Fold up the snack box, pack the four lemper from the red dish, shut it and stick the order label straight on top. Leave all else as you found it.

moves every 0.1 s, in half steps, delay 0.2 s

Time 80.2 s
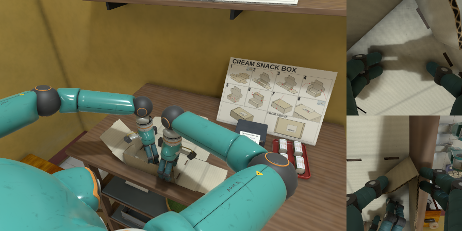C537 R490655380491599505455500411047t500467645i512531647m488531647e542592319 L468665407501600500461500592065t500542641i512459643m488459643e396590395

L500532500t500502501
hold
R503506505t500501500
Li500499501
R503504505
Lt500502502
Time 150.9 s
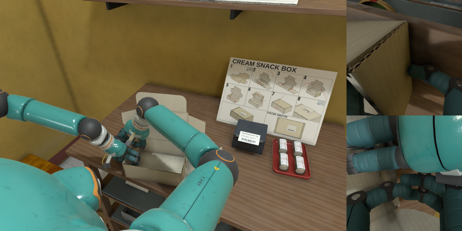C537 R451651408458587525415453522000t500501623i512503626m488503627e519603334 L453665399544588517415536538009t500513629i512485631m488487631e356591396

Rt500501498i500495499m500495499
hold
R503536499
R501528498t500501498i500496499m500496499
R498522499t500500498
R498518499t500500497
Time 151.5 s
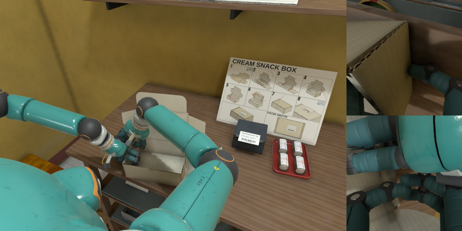C537 R451651408458588525414453522000t500500622i512503626m488503626e519603334 L453665399544588517415536538010t500513630i512485631m488487631e356591396

R498516499i500497499m500497499
R500514500
Rt500502498
Ri500498500m500498500
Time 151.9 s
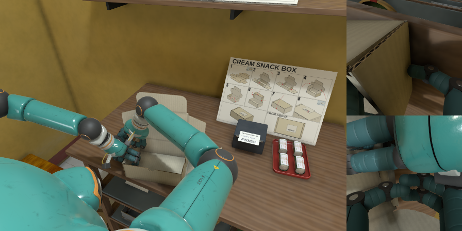C537 R451650408458588524414453522000t500499622i512502625m488502625e519603334 L453665399544588517415536538010t500513630i512485631m488487631e356591396

R501514498 Lt500497498m500502498
hold
hold
R498514499 Lt500499499m500501499
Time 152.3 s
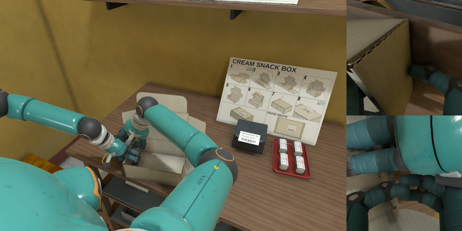C537 R451650408458587524415453522000t500498622i512502625m488502625e519603334 L453665399544588517415536538010t500513629i512485631m488487631e356591396

Lt500500501m500501500
Lt500502500i500498500m500499500
R501516498 Lt500503500i500497500m500497500
Lt500504500i500495500m500496500
Lt500508500i500493500m500492500
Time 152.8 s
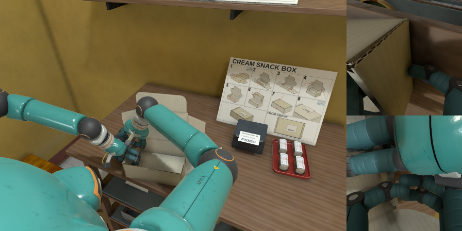C537 R451650408458587524415453522000t500498622i512502625m488502625e519603334 L453665399545588517415536538010t500514630i512485631m488486631e356591396

Lt500512501i500491500m500489500
Li500494500
Lm500495500
Lt500502500
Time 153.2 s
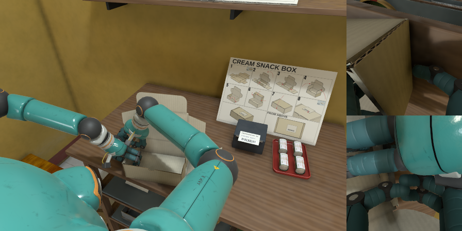C537 R451650408458587524415453522000t500498622i512502625m488502625e519603334 L453665399545588517415536538026t500522630i512478631m488479631e356591396

Lt500500499
R500514500
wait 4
L500498500
L499492497
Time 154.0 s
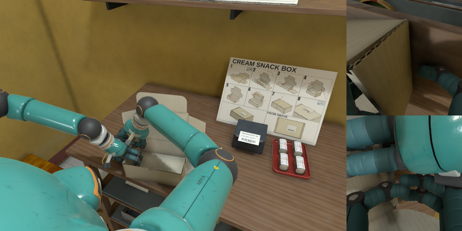C537 R451650408458587524415453522000t500498622i512502625m488502625e519603334 L453665399544588517415536538035t500527629i512474631m488474631e356591396

L497480495
L494466492
L490452486
L484438484
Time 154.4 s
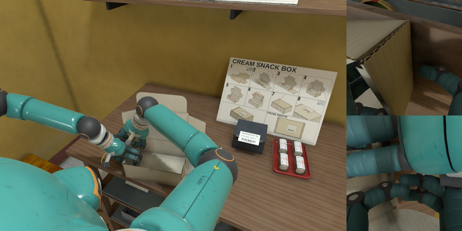C537 R451650408458587524415453522000t500498622i512502625m488502625e519603334 L453663398544588517415536538035t500527629i512474631m488474631e355590396

L476434484494496498500
L462438488484490497500
L445446493471482493500
L429458499459472489500
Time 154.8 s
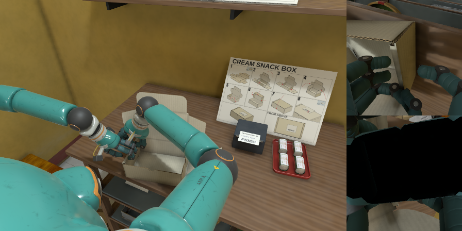C537 R451650408458587524415453522000t500498622i512502625m488502625e519603334 L449650395545588516415537537035t500527629i512474631m488474631e351583396

L418468502450466486500e402452453
L415470503446464485500
L421472505446462485500
L433480506448462486500
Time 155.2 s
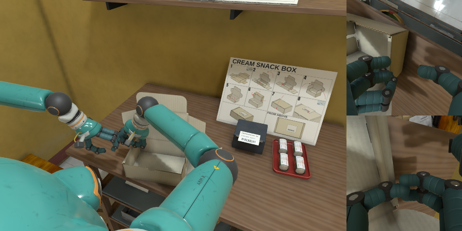C537 R451650408458587524415453522000t500498622i512502625m488502625e519603334 L435640393550587501414550508035t500527630i512474631m488474631e333573389

L455490511448462484500
L484504516447462483500
L511516518446462485500
L529526520446464485500
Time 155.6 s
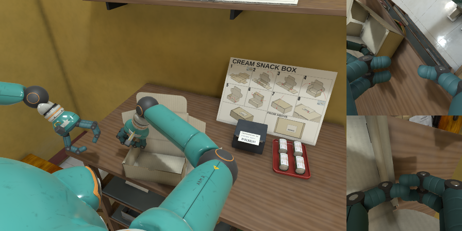C537 R451650408458587524415453522000t500498622i512502625m488502625e519603334 L421635394562577485424554465035t500527630i512474631m488474631e318567378

L537530522446464485500
L538532525448462486500
L539530523450462486500
L538530520452464485500e513576498
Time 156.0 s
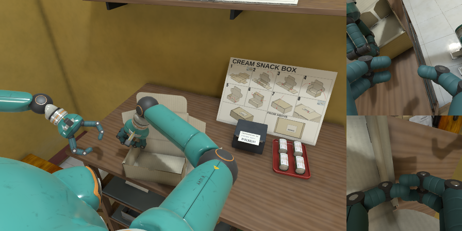C537 R451650408458587524415453522000t500498622i512502625m488502625e519603334 L426640398575561476445540427035t500527630i512474631m488474631e320577380

L532526518458470487500e507580490
L523520513469478490500e504566487
L514510509483486495500e502540488
L505504504492494498500
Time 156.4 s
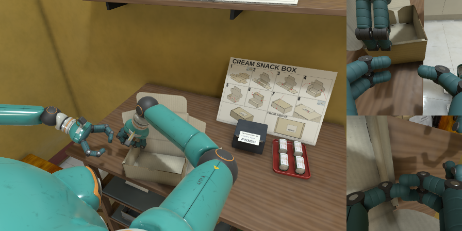C537 R451650408458587524415453522000t500498622i512502625m488502625e519603334 L434645402587544478469514406035t500527630i512474631m488474631e323592380

R498512499
hold
R501514498
R501514498 Lt500503502i500497502m500497502
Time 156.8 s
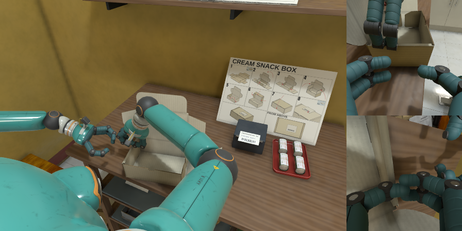C537 R451650408458587524415453522000t500498622i512502625m488502625e519603334 L435646403589540480475507403035t500527630i512474631m488474631e323597378

Lt500518508i500482509m500482509
Lt500543509i500453510m500454510
Lt500564497i500436499m500436499
Lt500553490i500445490m500445490
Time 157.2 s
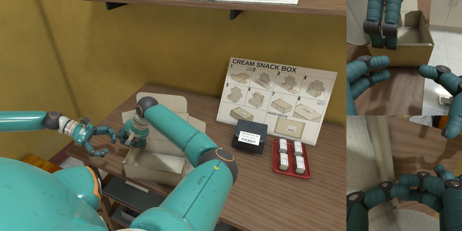C537 R451650408458587524415453522000t500498622i512502625m488502625e519603334 L435647403589540480475507403045t500532633i512469634m488469634e323597378

Lt500532488
Lt500514491i500485491m500486491
hold
hold
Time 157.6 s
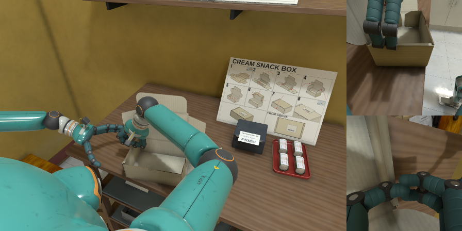C537 R451650408458587524415453522000t500498622i512502625m488502625e519603334 L435647403589540480475507403126t500595630i512404633m488404633e323597378

L513508500t500500501i500501500m500501500
L526516496t500495504i500505504m500504503e516528503
L545526491t500497503i500503502m500503502e529538507
L556534488t500496503i500504503m500504503
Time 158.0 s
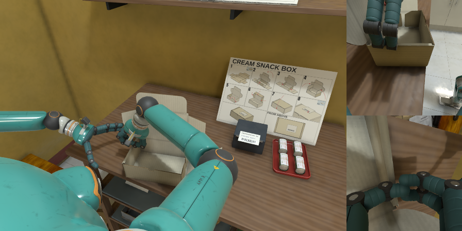C537 R451650408458587524415453522000t500498622i512502625m488502625e519603334 L436647403589540480475507403126t500601626i512399629m488401630e324598379

L558532489t500490507i500509506m500510506
L549532490499498502500t500498501i500501501m500501501
L538524491t500494504i500504503m500504503
L529518494t500505497i500497497m500495496
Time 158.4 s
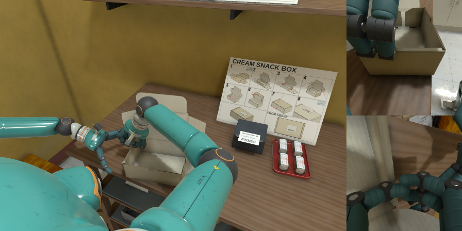C537 R451650408458587524415453522000t500498622i512502625m488502625e519603334 L447653401589540480475507403126t500595631i512404633m488406634e331606381

L520514496i500498498
L513508498m500496497
hold
hold
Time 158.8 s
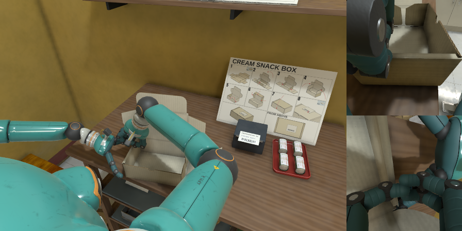C537 R451650408458587524415453522000t500498622i512502625m488502625e519603334 L454657399589540480476507403126t500595631i512405633m488405634e337609382

L499502502
hold
Lt500496503i500504502m500505502
Lt500488509i500512508m500512508
Lt500488509i500512508m500512508
Lt500489508i500501500m500512508
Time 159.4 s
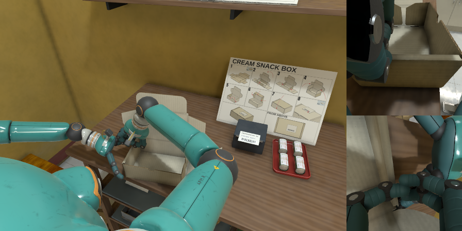C537 R451650408458587524415453522000t500498622i512502625m488502625e519603334 L455658399589541480476507403126t500596631i512405633m488405633e337609382

Lt500501500i500503502m500501501
Lt500501499i500505502m500500499
Lt500498500i500508504m500502500
Lt500495502i500508505m500504502
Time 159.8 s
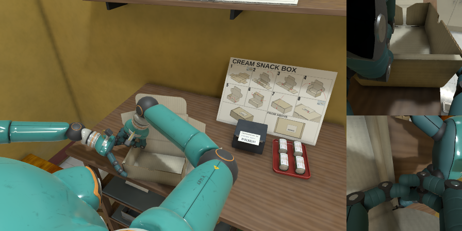C537 R451650408458587524415453522000t500498622i512502625m488502625e519603334 L454658400589540481476507403126t500585640i512410637m488415640e337609382

Lt500495502i500508504m500504502
Lt500497502i500507504
Li500507504m500504502
Lt500499501
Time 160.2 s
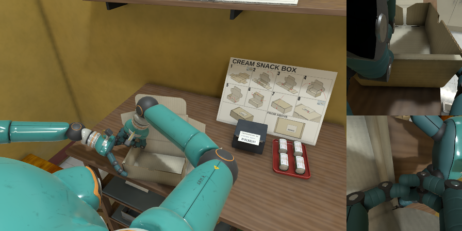C537 R451650408458587524415453522000t500498622i512502625m488502625e519603334 L454658400589540481476507403126t500582640i512413638m488417640e337609382

Lt500498501i500508504m500504502
Lt500498501i500508504m500504502
Lt500498501
Li500507504m500504502
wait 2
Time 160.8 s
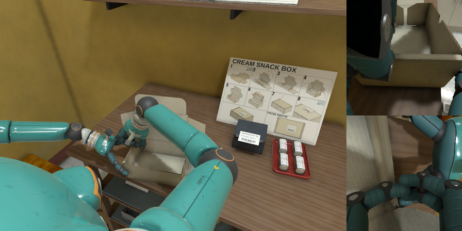C537 R451650408458587524415453522000t500498622i512502625m488502625e519603334 L454658400590540481476507403126t500579642i512415639m488419641e337609382

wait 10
R501516498
R501522498
R503528499
R503530499
R505534497
hold
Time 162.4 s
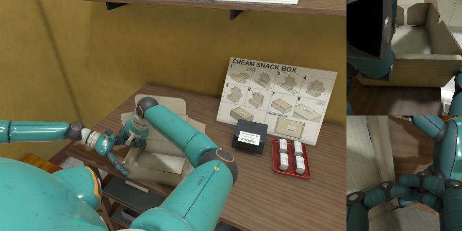C537 R451651408458587524415453522000t500499621i512502625m488502625e519603334 L454658400589540481476507403126t500579642i512415639m488419641e337609382

R505536497
hold
hold
R503536499
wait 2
R502510501500500500500t500497500i500501501m500501501
R505512497t500485505i500515506m500515506
R508494494499498502500t500467507i500526507m500526507
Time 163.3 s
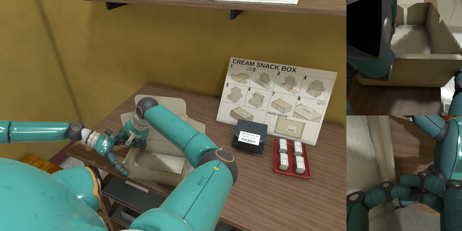C537 R451651408458587525414453522000t500500621i512503625m488503625e519603334 L454658400589540481476507403126t500579642i512415639m488419641e337610382

R518472489497498501500t500467505i500531507m500531507 Lt500498501i500508504m500504502
R534452484497498497500t500470505i500524503m500525503
R556446476496500492500t500487502m500513500 Lt500496502i500505503
R573450466493500489500t500497503m500505500 Li500504502
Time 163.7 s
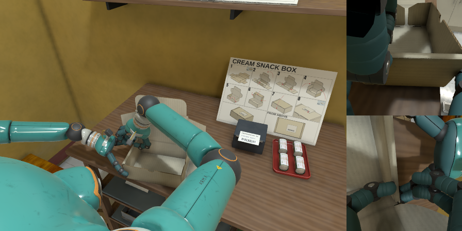C537 R453648407459588523414454522032t500474627i512523631m488523631e521602333 L455658399589540481476507403126t500580642i512417641m488421642e337610383

R585456462492498487500i500501499 Lt500495502
R590460461492498487500t500503501m500499500 Lt500494503i500505503
R589468463491498489500t500502499i500498499
R593484464492498491500t500502499m500498499 Lm500502502
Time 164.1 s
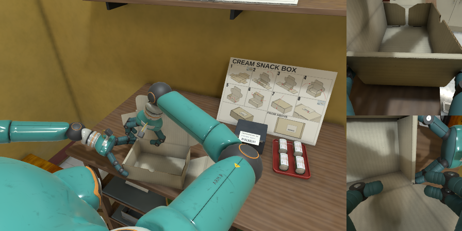C537 R468637400466592520411461523056t500463630i512535631m488536631e531594329 L455658400589540481476507403126t500579642i512418641m488421643e337609383

R597500465493498496500 Lt500494503i500506503m500503502
R599514464494498500500t500501500i500499500e547494443
R599522466t500501500m500499500 Lt500493503i500507504m500505502
R601524466496500501500t500501500i500499500m500499500
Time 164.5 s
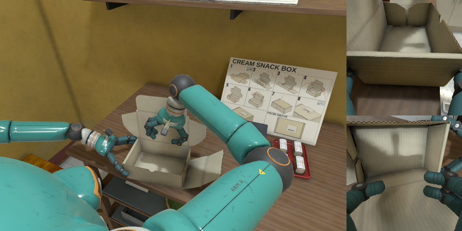C537 R488632393471595515408468523052t500465629i512534630m488534631e542590320 L455658400589540480476507403126t500579643i512417641m488421643e337609382

R601526466495500503500t500501500i500499500m500498500
R601524466497498503500i500499500
R601524466497498503500i500499500m500499500
R601524466
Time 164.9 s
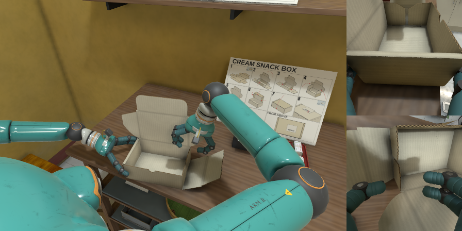C537 R510636385470595513408468524050t500466629i512533630m488533631e550590307 L455658400589540481476507403126t500578643i512417642m488421643e337609382

R601524466496500501500
R601524466495498503500
R598524468e510494474
R589530471497500501500e508496482
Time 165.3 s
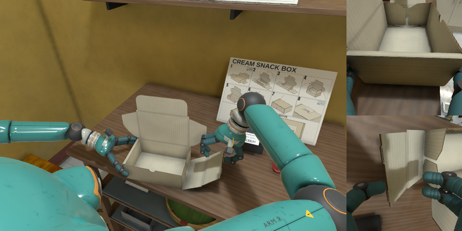C537 R532641378468594510409467524049t500466629i512532630m488532631e555590297 L455658400589540481476507403126t500578643i512417642m488421643e337609382

R577542474
R552562483
R528574492498500499500
R503576499
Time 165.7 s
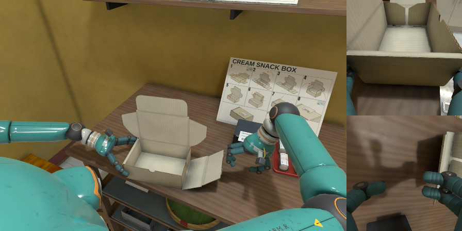C537 R551648371466594508409465524049t500466629i512532630m488532631e556590293 L455658400589540481476507403126t500578643i512417642m488421643e337609382

R489566503501500503500
R473542506503500511500
R461516511506500521500 Lt500492504i500506503m500503502
R454492513509500530500
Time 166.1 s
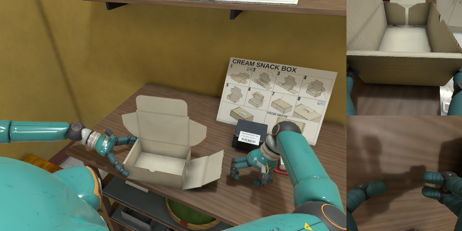C537 R553663371466594508409465523049t500466629i512532630m488532631e554597295 L455658400589540481476507403126t500578643i512417642m488421643e337609382

R450480514509500538500
R448474513509500538500
R447474515508500534500
R445476514508500528500 Lt500493503
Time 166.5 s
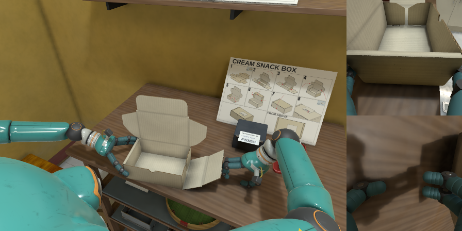C537 R543662373447584513419445521049t500466629i512532630m488532631e552602295 L454658399589540480476507403126t500578644i512417642m488420644e337609382

R443478516507500523500e494512498
R441484515505500518500
R441486515502500513500
R439490514503500511500
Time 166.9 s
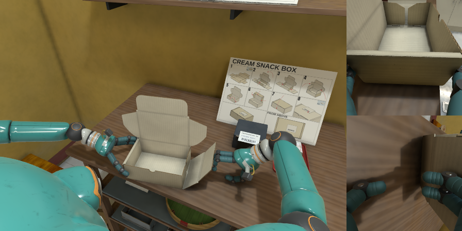C537 R531657376430570517433428517049t500466629i512532630m488532631e550606295 L455658399589541480476507403126t500578644i512416642m488420644e337609382

R441492515503500509500
R443498514
R445500514501500503500
R445504514501500498500
